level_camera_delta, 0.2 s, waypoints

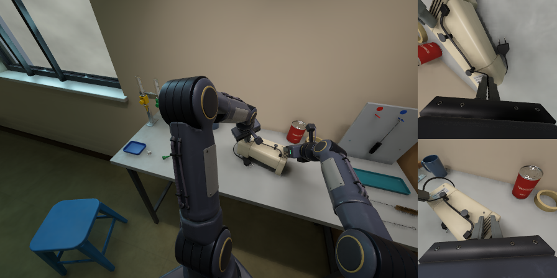R 354 544 537, -12 66 74, 99 0 16, 14. L 177 531 588, 25 89 38, -89 36 -28, 3. Camera 1510, 0 67 74, 100 0 0

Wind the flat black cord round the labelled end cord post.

R499514498495501500500 L498503503500500500501
